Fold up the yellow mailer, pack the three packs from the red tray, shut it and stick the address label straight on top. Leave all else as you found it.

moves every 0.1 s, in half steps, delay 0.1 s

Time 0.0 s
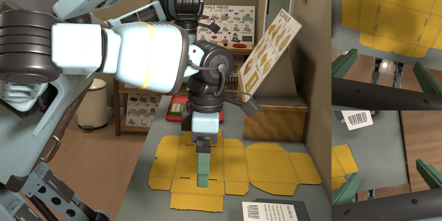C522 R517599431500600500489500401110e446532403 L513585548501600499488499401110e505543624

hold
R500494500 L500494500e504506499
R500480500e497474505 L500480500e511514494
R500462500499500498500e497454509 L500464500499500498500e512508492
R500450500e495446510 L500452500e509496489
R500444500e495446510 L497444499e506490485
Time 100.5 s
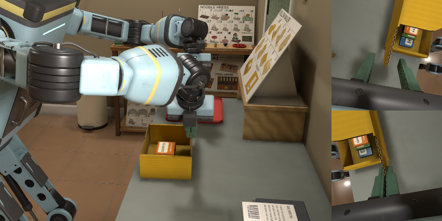C522 R515610498507588547599499487002e448550431 L522609572499588453400501504045e470575652

hold
hold
L500500500500500500460
L500500500500500500460
L500500500500500500460
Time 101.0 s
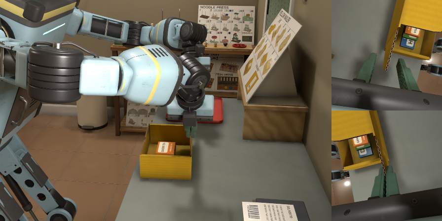C522 R515610498507588547599499487002e448550431 L522610572499588453400501504033e470576653

hold
hold
hold
R500500500500502500500 L500500500500498500500
R496500502500512500500 L494500500500488500500
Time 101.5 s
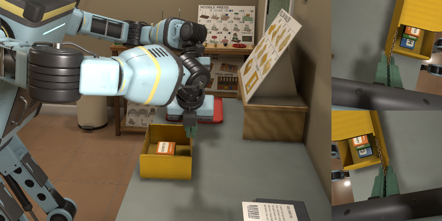C522 R515610498507588547599499487002e448550431 L522610572500588453400501504002e470576652

R494500502500522498500 L490500498500476500500
R492500502500526498500 L486500498500470500500
R492500502500528498500 L486500498500470500500
R492500504500530496500 L486500496498470500500
R490502504500532496500e484482486 L484500496498468498500
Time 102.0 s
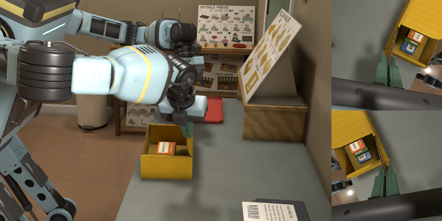C522 R513610498518588544594498465002e445548428 L519610572512588454402502480002e467577657

R486502506500534496500e488482490 L484500494498466498500
R486502506500536496500e488484490 L484500494498466498500
R486502508500534496500e492486494 L486500492498466498500
R488502508500534496500e498488500 L486500492498466500500
R488502510502534498500e500492500 L486502492498466500500
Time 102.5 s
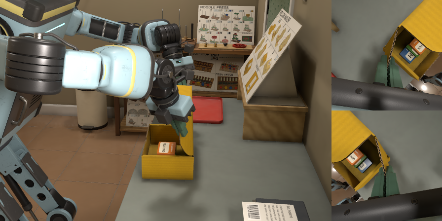C522 R509611500536586535575496434002e441544425 L515610570531586460416505447002e464578659

R488502510502532496500 L486502492498466498500
R488502512502532496500 L486502490498466498500
R490502512502534496500 L488500490498468500500
R492504512502534498500 L488502490496468500500
R492502512502534498500 L490502488496466500500
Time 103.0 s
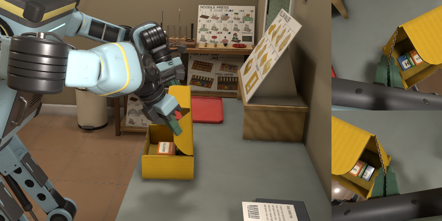C522 R506611503547585525553496415002e442544425 L512610568543585469435505424002e464582657

R492504512502534496500 L490502486496466498500
R492504514502534494500e520508520 L488504488496468496500e508514472
R492504514502532492500e522510524 L488504488496468496500e508514472
R492504516502532492500e524514524 L490504488494468494500
R492506516504532490500e526518528 L490506486494468494500
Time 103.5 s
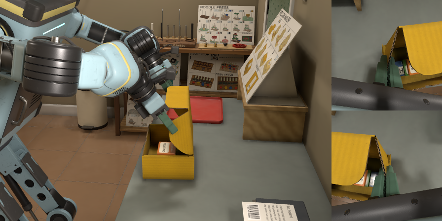C522 R504612506556582511523497403002e447547430 L509611565555582482463504407002e467586649

R494504516504532490500 L490504484494468494500
R494506516504532490500 L490506484492468494500
R492506516504532488500 L490506486492470492500
R492508514504526486500 L488510488492476490500
R492510512504518484500 L488510490492482486500
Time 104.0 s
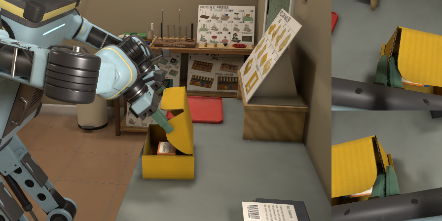C522 R502613510565576495491501400002e454553438 L506612562566575496494500400002e468593639

R490512510504516482500 L488512490492484486500
R488512510502514480500e514526526 L488514490492486484500e492516486
R486518506500508474500e510530524 L484520494494492476500e488516498
R484524504496502468500e506538520 L482524498496500470500e480520508
R482526502494498466500e502542518 L480526500498504468500e478520514
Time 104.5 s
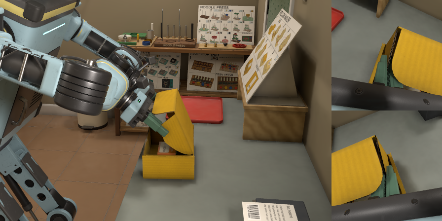C522 R499617512578561488479507402002e457561444 L503616561580560502507494400002e466598634

R484524502494496468500e502538518 L482524502498506470500e480516516
R488526500492494470500e502536518 L486526502500508470500e482514516
R490526500490492468500 L488528502502508470500e482512514
R490526498488490468500e492544512 L488528502504510470500e484510514
R492524498488490472500e484550504 L490528504506512472500
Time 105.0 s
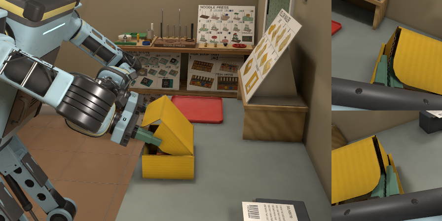C522 R495623511594533489486507401002e457571449 L499622562594533499501494400002e460603638

R494518500492494482500e488534502 L492520502506508484500
Re496512502 L496508498502504494500
hold
hold
L498502498502504502516
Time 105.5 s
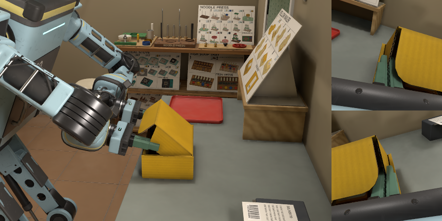C522 R494626511597522491489504401002e455578450 L498625562597522496497497400002e458604639

hold
hold
hold
L496500500500500500500
L476494502
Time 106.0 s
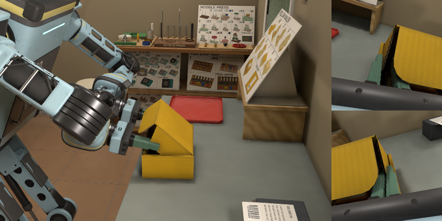C522 R494626511597523491490503401002e455578450 L498625562597523495495497400018e459604640

L454490502e480522500
L444486503e462536502
L448488509502502500500e450540513
L472496532508510506500e453514553
L499504554516520514500e469474590
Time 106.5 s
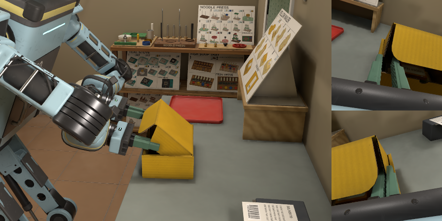C522 R494626511597523491490503401002e455578450 L486623563597524493493499400018e451610641

L523506554518524518500
L536510544520526518500
L544510534520526518500
L550510531520526518500
L550510529520526518500
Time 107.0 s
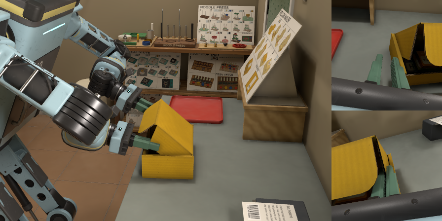C522 R494626511597523491490503401002e455578450 L494625576588542478470514406018e448596663

L548506527520524518500
L546496518520524520500
L540486506520526520500e524434514
L534476498520526518500e530436504
L530468494520524518500
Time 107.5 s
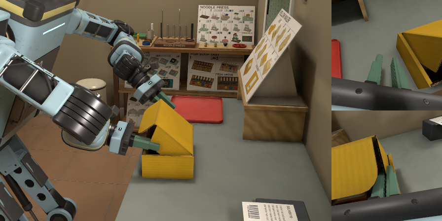C522 R494626511597523491490503401002e455578450 L507624581572562468445523420018e452578672

L528466490520524520500
L526464488520526520532
L518462486520526518500
L508456482520526518500
L496452476520524520500
